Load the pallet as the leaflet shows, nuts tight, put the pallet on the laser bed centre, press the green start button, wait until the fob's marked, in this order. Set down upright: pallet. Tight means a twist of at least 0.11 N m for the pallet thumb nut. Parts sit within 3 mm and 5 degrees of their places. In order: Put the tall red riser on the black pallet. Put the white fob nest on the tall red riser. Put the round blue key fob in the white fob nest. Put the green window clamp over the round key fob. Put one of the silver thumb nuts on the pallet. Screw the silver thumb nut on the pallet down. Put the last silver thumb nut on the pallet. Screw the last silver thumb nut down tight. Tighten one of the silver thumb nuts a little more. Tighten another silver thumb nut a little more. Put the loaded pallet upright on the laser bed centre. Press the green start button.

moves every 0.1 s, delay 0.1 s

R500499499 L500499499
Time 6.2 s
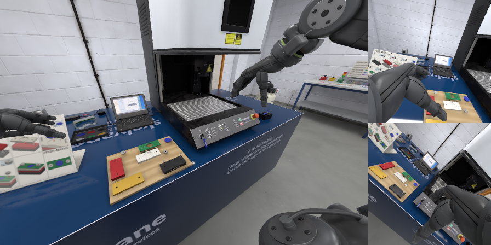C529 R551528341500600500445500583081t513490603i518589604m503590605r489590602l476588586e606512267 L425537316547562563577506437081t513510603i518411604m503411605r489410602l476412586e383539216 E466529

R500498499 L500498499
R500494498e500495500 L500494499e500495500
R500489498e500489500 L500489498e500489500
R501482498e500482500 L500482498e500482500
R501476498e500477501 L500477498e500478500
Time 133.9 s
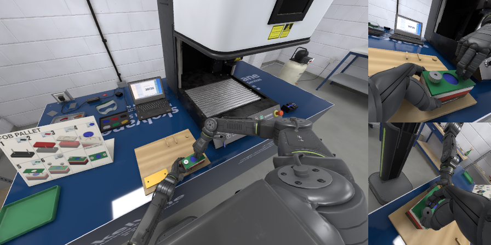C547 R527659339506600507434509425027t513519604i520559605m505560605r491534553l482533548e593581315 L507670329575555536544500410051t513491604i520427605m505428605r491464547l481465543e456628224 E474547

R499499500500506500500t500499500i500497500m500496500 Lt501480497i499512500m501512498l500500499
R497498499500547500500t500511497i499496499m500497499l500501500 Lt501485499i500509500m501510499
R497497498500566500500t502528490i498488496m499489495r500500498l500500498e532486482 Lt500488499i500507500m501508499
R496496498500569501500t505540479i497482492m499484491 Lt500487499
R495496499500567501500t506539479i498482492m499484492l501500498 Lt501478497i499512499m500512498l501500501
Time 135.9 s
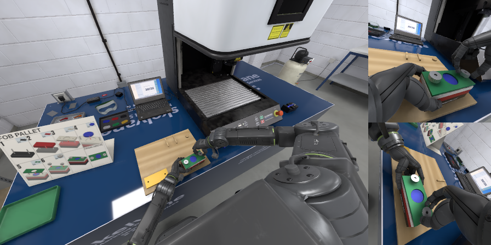C547 R526658340510599497405510531026t514520604i521558605m505559605r492534550l482534545e603576307 L507670329575555537544500410052t513492604i520427605m505428605r492464548l481465543e456628224 E474547

R499499495500436501500t499498500i499502500r500500503l500500501 Lt503458487i498523497m500523494
R501499497499433502500t499500500r500501503l500500501 Lt502464490i498520498m500520495r500499499
R502499498499430502500t499503500i499499500m500499500r500500503l501499504 Lt501472494i499516499m500516497l500500499
R501501499499428501500t500505500 Lt500480497i499511500m500512498
R500501499499433501500t501516497i499493499m500494499r500500499l501500501e461505526 Lt500486499i500509500m500509499
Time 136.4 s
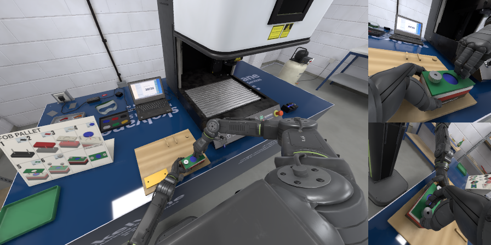C547 R527658339507600506424509436029t512518604i520560605m505560605r492534555l482533548e595579314 L507670329575555537544500410052t513492604i520427605m505428605r492463547l481465543e456628224 E474547

R499500499500472500500t500503500i500498500m500497500r500500501l500500501 Lt499489499i500507500m500508499
R498498499500520500500t499498501i501497501m500496501e508489500 Li500508500
R496498498500555500500t499511497i500497499m500496499r500499500 Lt500481498i499511500m501511498r500501501l501500501
R496497498500568500500t502529489i499488496m499489495r500500497l500500498 Lt501468493i499517498m500517496
R496497499500569501500t505539480i498483493m499484491 Lt504454485i498525496m500524493
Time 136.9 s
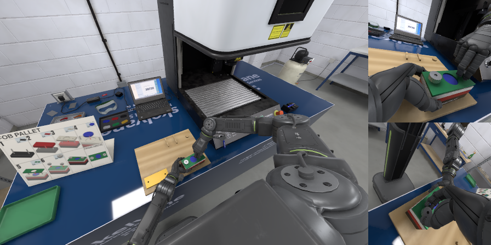C547 R527659339508600506423510436020t512522604i520554604m506555605r492534555l482533550e592579317 L507670328575555536544500410053t513493604i520427606m505428605r492464547l482465543e456628224 E474547

R495496499500566502500t505534483i498487495m499486493l501500498 Lt504454483i498526495m500525492
R495496501501563502500t504534484i498487495m499485493r500500498l501501498 Lt504455484i498525496
R496495502501560502500t504530487i498488496m499486495r500500498 Lt503459487i499523497m500523494r499499499
R498496503501558502500t503526490i499491497m500490496r500500498l500500498e513511480 Lt502466491i499519498m500519495
R500497502501561502500t501520493i499494498m501493498r500500498l500500498e510522477 Lt501475495i499514499m500515497l500500499
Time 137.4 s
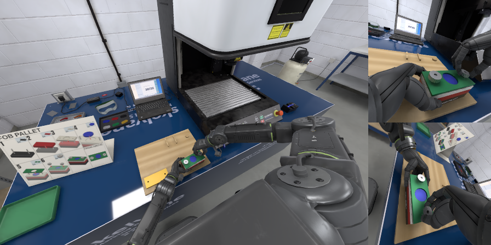C547 R526659340510599497405511529017t513524604i520553604m504554604r492534551l483534546e602574310 L507670329575555537544500410052t513491604i520427605m505428605r491464547l482465543e455628224 E474547

R502498501501566501500t500513496i499497499m501497499r500500498 Lt500483498i499510500m500511498r500500499
R502499499502570501500t499508498i499499500m501498500r500500498l500500498 Lt499488499i500507500m500508499
R502501497502568500500t499505499i499499500m501498499r500501498l500501498 Lt499491499i500506500m500507499
R502501497502548500500t499504499i499498500l500501499 Lt500489499i500507500r500500501l500500501
Rt500507498i499495499m500495498 Lt500480498i499512500m500512498
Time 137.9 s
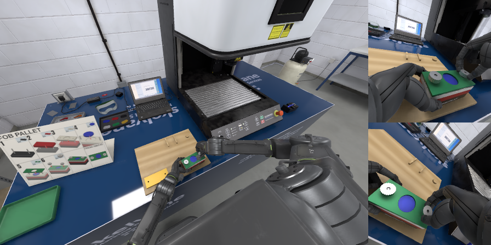C547 R527659340502600491473509596020t513524604i520555605m505557605r492534548l482534544e603586302 L507670329575555536544500410054t513493604i520427605m505427605r491464546l482465542e456628225 E474547

Rt501512496i499493498m499492497r499501499 Lt502466493i499518498m500518496r500501502l501500502
Rt501517495i498490497m499490497 Lt504454484i498525496m500525493r500500501l501500501
Rt501519494i498489497m500489497 Lt504453483i498526495
R500500498500496499500t501515495i498491497m500492497 Lr500500499l500500499
R500498499500475499500t500505499i500497499m500498499 Lt503458486i499523496m500523493
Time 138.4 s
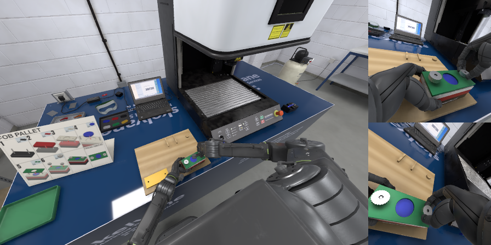C547 R527659340501600492485508598018t513525604i520555605m505556605r491535548l482535543e601590301 L507670329575555536544500410051t513492604i519427605m505428605r491464548l482465544e456628224 E474547

R500496501499452499500t500499500i500501500m500501500 Lt502464490i499519498m500519495
R499495501499436500500t499499500i500502500m500502500 Lt501473495i499515499m500515497r500499499
R497495501500432501500t499498500i500502500m500502500e505465517 Lt500482498i499510500m500511498
R496495499501434502500t499498500i500502500m500503500 Lt499488499i500507500m500508499
R496495498501439502500 Lt499491499i500506500m500507499
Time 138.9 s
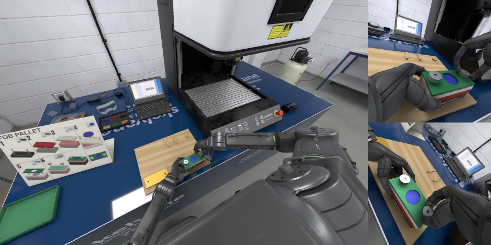C547 R527658340508599494420510559024t514522604i520557605m505558605r491535548l482535543e604580305 L507670329575555537544500410053t513492604i519427606m505427605r492463547l482465543e456628225 E474547

R497497497500440501500t500499499m500501500 Lt500489499i500507500
R499498496500438501500 Lt501479497i500512499m500512498r500501501l500500501
R500499496500435502500 Lt502465492i499519498m500519496
R501499497499432502500t499499500r500500501l500500501 Lt504453484i498526496m500525493
R501500499499429502500t499498501i500501500r500499508l500498507 Lt504454484
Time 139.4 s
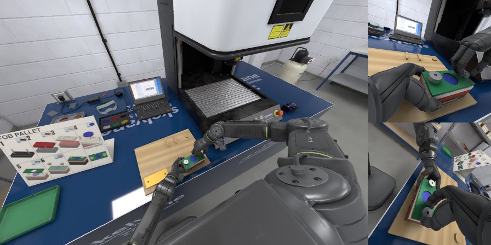C547 R527658339510599503406510468026t514520604i520559605m505560605r491535548l482535543e599577311 L507670329575555536544500410052t513492604i520427605m505428605r492464548l481465544e456628224 E474547

R501501499499428501500t500510498i499495499m500495498r500499507l500498506e461512524 Lt504456485i498524496m500524493r500500499l500500499
R500501499499442501500t502522494i498489498m500489497r500500503l501499502e465501524 Lt503461488i499522497m500521494
R499500499500486500500t500499501i500499501m500498501r500500502l501500502 Lt502469493i499517499m500517496r500499499
R497498499500531500500t499504500i500501501m500500501l500500501 Lt501477496i500513499m501513497
R496498498500561500500t499521493i499494498m500492497r500499500l500501500e530488484 Lt500483498i500509500m501510498
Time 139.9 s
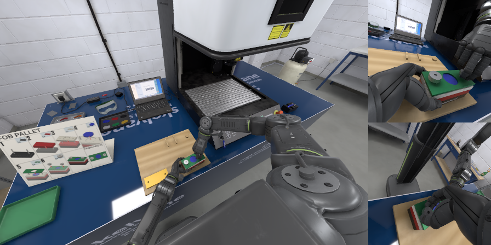C547 R527659339504600508448509415021t515521604i519555605m505556605r491534554l482533549e587581319 L507670328575555536544500410052t513492604i520427605m505428605r492464547l481465543e456628224 E474547

R496497498500569500500t503537482i498484493m499484492r500500498l500500498e532485482 Lt500488499i500507500m501508499
R495497499500568501500t504535483i498485494m499486493l501500498e528484483 Lt499490499i500506500m500507499
R494496500500565501500t503532486i499487496m499485494r500500498l501500498 Lt500486499i499509500m500509499l501500500
R495495502501562502500t502528488i499489497m500487495r500500498l501501498 Lt501476496i499514499m500514497r500501501l501500501
R497495503501559502500t501525490i499490497m501490496r500500498e516504482 Lt503463491i499521498m500520495
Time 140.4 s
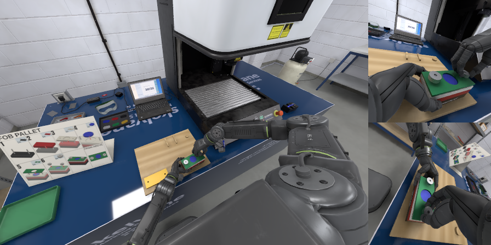C547 R526659340511599499401511499016t515524604i519552604m504554604r491534552l482533547e599575312 L507670329575555536544500410053t512493604i520427605m505427605r492464547l482465543e455628224 E474547

R499496503501559502500t499519493i499494498m501493497r500500498l500500498e513517477 Lt504454484i499526496m500525493
R502498502501563501500t498513496i499497499m501495499r500500498l500500498e509525476 Lr500500499
R503498501502567500500t498508498i500499500m500497500r500500498 Lt503458487i498524497m500523494l500500499
R503499500502570500500t499505499i500499500m500497500r500501498l500500498 Lt502463490i498520498m500520495
R502499499502554501500t499503499m500498499r500500499l500500499 Lt501471494i499516499m500516497r500499499
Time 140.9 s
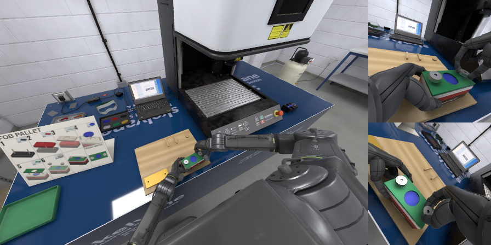C547 R527659340506599491442510581019t514524604i520555605m505557606r492534549l482534545e604581304 L507670329576554536544500410052t513492604i520427605m505428605r492464547l482465543e456628225 E474547

R501498500502509501500t500501499i499499499m500499499r500500501l500500501 Lt500479497i499512500m500512498
R500496501501464500500t500499500m500500499 Lt500485499i499509500m501510499
R499496501500439499500i499501500m500501500 Lt499489499i499507500m501508499
R497495500500433500500t499499500i500501500m500502500 Lt500488499i500508500
R496496498500435501500t499498500i500502500m500503500e496476519 Lt500479497i500512499m500512498r500501501l500500501
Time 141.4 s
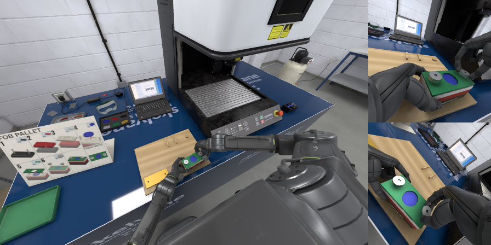C547 R527658341508599493429510570023t514522604i520557605m505557605r492534550l482534545e604582303 L507670329575555536544500410053t512493604i519426606m505427605r492464547l482465543e456628225 E474547

R495496496501437502500t499496500i500503500m500503500 Lt502465492i499520498m500519496
R498497496501438502500i500502500m500501500 Lt504454484i498526496m500525493
R500498496500436502500r500500501l500500501 Lt504454483m500525492
R501499497499434502500i500501500r500500503
R501499498499431502500t499501500i500500501r500500504l501499504 Lt503458486i499524496m500523493r499499499l500500499
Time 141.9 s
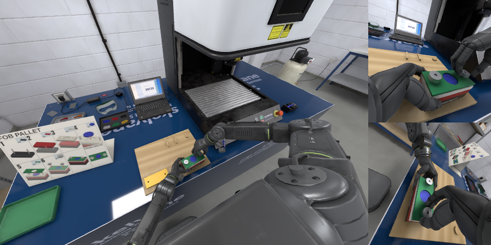C547 R527658339510599502403511480029t513518604i520559605m505560605r492534551l482534546e600577310 L507670329575555536544500410051t513491604i520427605m505428605r492465548l481465543e456628225 E474547

R501500499499429502500t499505500i500499500m500498500r500500504 Lt502466491i499519498m500519495
R500501499499428501500t501516496i499492498m500493498r500500501l500500502e459508527 Lt501475495i499514499m500515497
R499501499499458501500t500504500i500496500m500496500r500500502l500500502e473497521 Lt500481498i499511500m500511498
R498499500500506500500t500509498i500495499m500497499r500500501l500500501 Lt500486499i499508500m500509499
R496498499500547500500t500523492i499491497m499491497r500500498l500500499 Lt500489499i500506500m500507499
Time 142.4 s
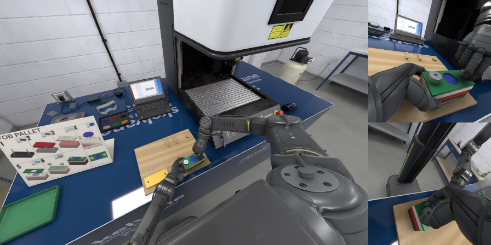C547 R528659339504600508454509412020t515522604i519555605m505556605r492534555l482533550e587581319 L507670328575555537544500410053t513493604i520427606m505428605r491464547l481465543e456628224 E474547

R496497498500566500500t502537481i498483493m499484492l501500498 Li500507500
R495496498500569501500 Lt501480498i500511500m500511498r500500501l501500501
R494496500501567501500t502533484i498486495m500484493r500500498l501500498 Lt502467493i499519498m500518496r500501501
R494495501501564501500t501527489i498490497m500487495r500500498 Lt504454484i498527495m500525492
R496495503501560502500t500522492i498493498m499490497r500500498l500500498 Lm500526492
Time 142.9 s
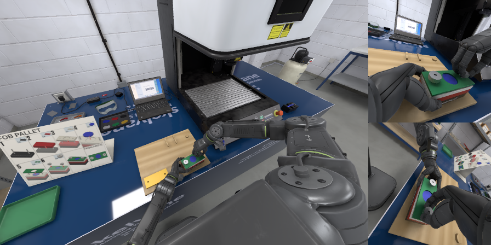C547 R526659339511599501401511487015t515525604i520551604m506555604r492534552l483533547e598576313 L507670329575555536544500410052t513492604i520427605m505427605r491464548l482465543e455628224 E474547

R498496504500558502500t499516495i499496499m499493498r500500498l500500498e514507482 Lr500499499
R501497503500560502500t498511497i499498499m499495498r500500498e510519478 Lt503459487i499523497m500523494l500500499
R503498501501565501500t497507498i500499500m500497499r500500498l500500498 Lt502466491i499519498m500519495
R504499500502569500500t497504499i500501500m500498499r500501498l500501499 Lt500474495i499515499m501515497r500500499l500499499
R503501498502571500500t498501499m500497499r500501499 Lt500484498i500510500m501511498
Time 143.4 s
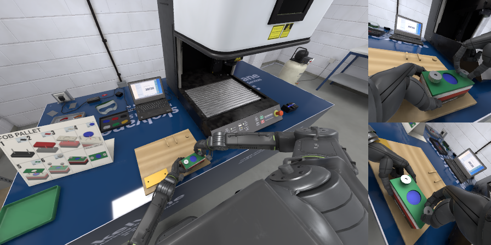C547 R527659340506599492432510573018t514525604i520554605m505557605r492534549l482533545e604580305 L507670329575555537544500410052t513492605i520427605m505428605r491464547l482465543e456628224 E474547

R503502497502555500500t498501500m500497499r500501500 Lt499488499i500508500m501508499
R502501497502531500500t498503499i499497499m500495498r500501501l500500501 Lt499491499i500506500m501507499
R502501497t499508498i499494498m500493497 Lt499488499i499508500m501508499
Rt500514496i498490498m500490497l500501500 Lt500479497i499512499m500512498r500500501l501501501
Rt501518494i498489497m499489496r499501499l500501499 Lt501465492i499519498m500519496r500501502l501501502
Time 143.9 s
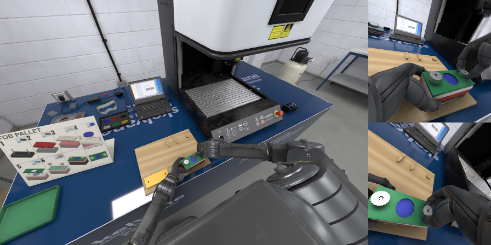C547 R527659340500600492485508599019t514524604i520555605m505557605r492535549l482534545e601591300 L507670329575555536544500410053t513493604i520427605m506428605r491464547l481464542e456628224 E474547

R501500497499498499500 Lt504453484i498526496m499525493r500500501l500501501
R500499499499481499500t500508498i499495499m500496499r500500499
R500496502499458499500t500499500i500501500m501501500r501499501l500499501 Lt503455485i498525496m500524493
R499495502499439500500t499498500i500502500m501502500 Lt502460488i499522497m500521494r500500499l500499499
R497495502500432500500t499498500i500502500m500503500 Lt501468492i499517498m500517496
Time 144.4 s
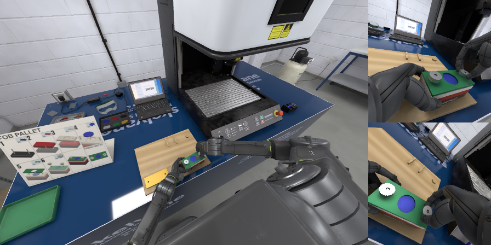C547 R527659341505600492457509590021t515523604i520556606m505556605r492535549l482534545e602588301 L507670329575555536544500410051t513492605i520427605m505428605r491464548l481466543e456628225 E474547

R496495500500433501500t499498500i500502500m500503500e500469520 Lt500477496i499513499m500513497r500499499
R495496498501436502500i500503500 Lt499485498i499509500m501510498
R497497497500438502500t499499500 Lt499490499i500507500m501508499
R499498496500438502500 Lt499492499i500506500m501507499
R500499496500436502500 Lt499487499i500508500m501508499r500501501l501501501
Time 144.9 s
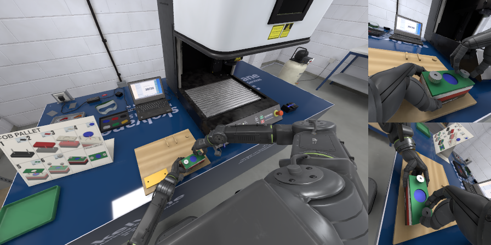C547 R526658340511599499401511512027t514520604i520559605m505560605r492535550l482534545e602576309 L507670329575555536544500410053t513493604i520426605m505427605r491463547l481465543e456628224 E474547

R500500497499432502500 Lt500477497i499513500m500513498
R501500498499429501500t499501500i500498500m500498500r499499506l501499505 Lt502464491i499520498m500519495
R501500499499428501500t500506499i499497499r499499505e462514523 Lt503454484i498526496m499525493
R500501500499436501500t501514497i499493499m500494499r499500502l500500502e462501526
R499500500499477501500t502526491i498487497m499489496r500501498l500501498e483491516 Lr500500499
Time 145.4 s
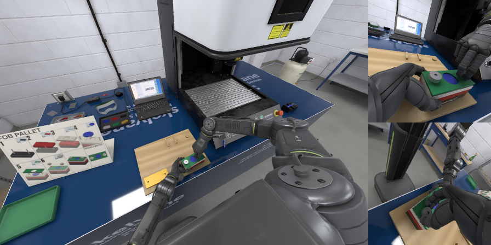C547 R527659340505600508441509420024t514521604i520557605m505558605r492534554l482533549e591582316 L507670329575555536544500410052t513492604i520427605m505428605r492464548l482466543e456628224 E474547

R497498500500524500500t503538481i498482493m499483492r500500498l500500498 Lt503461488i499522497m501522494l500499499
R496497498500557500500r500500498l501500498 Lt502468492i499518498m501518496
R495496498501569500500t501532485i498486495m500486494r500500498l501500498 Lt500477496i500513499m501514497r500499499
R494496499500569501500t499529487i498489496m500487495r500500498e529484483 Lt499483498i499510500m501511498
R494495501500566501500t498524490i499492498m500490497r500500498l500500498e524485485 Lt499489499i500508500m501508499
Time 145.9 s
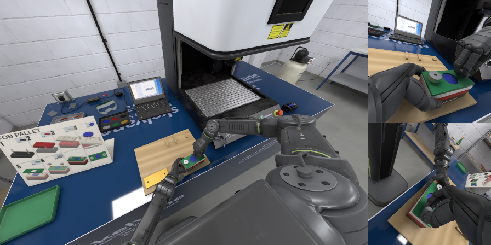C547 R527659340509599504411510456015t517525604i519552604m505555604r492534551l483533546e594578316 L506670329575555537544500410052t513492604i520426605m505427605r492464547l482465542e455628224 E474547

R495495502500562502500t497519493i500495499m500494498r500500498l500500498e519490486 Lt499491499i500506500m501507499
R497496504501559502500t496513496i500497500m500496499r500501498e516503482 Lt499488499i500509500m500509499r500501501l500500501
R499496503501559502500t495509498i499499500m500498499r500501498e514516477 Lt500478497i499514499m500513498
R501497502501562501500t496506498i499500499m500499499l500501499e510524476 Lt502464491i499521498m500520495l501501501
R503499502501567500500t497505499i500501500r500501499 Lt503454484i498527496m500525493
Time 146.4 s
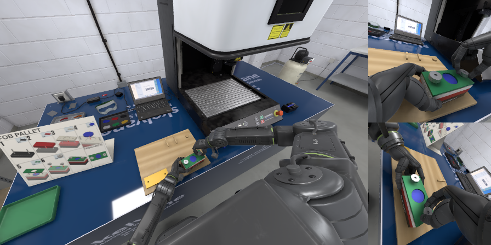C547 R526659340508600494412510547019t514524605i520553605m505556605r492535548l482533544e603576308 L507670329575555537544500410053t513492604i520426605m505427605r492464547l481465543e456628224 E474547

R504500501502570500500t499503499i500501500m500499500r500501501l500501501 Lm500525493
R503500499502561500500t499501500m500499500r500500501l500500501 Lt503456485i498526496
R502498499502518500500t500501500 Lt502461488i499522497m500522494r500499499l500499499
R500496500501472500500t501500500m500501500r500499499l500500499 Lt501469493i499518498m500517496
R499496501500442499500t500499500i499500500m500501500l500500499 Lt499478496i499513499m500513497
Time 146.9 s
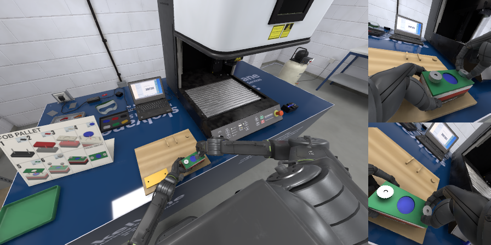C547 R527658341503600491465509593021t513523605i520557605m505558605r492535549l482534544e602588301 L507670329575555537544500410052t513491605i520427605m505428605r492464547l482465543e456628225 E474547

R497496500500433500500t500498500i500501500m500503500r500500499e504467517 Lt499486499i499509500m501510499
R496496499501434501500t499497500i500502500m500503500e497474519 Lt498490499i500507500m501508499
R496496497501437502500t500497500 Lt499492499i500506500m501507499
R498498496500439502500m500500499 Lt499488499i500508500m501508499r500501501l500501501
R500499495500437502500m500499500 Lt500477497i499514500m500513498
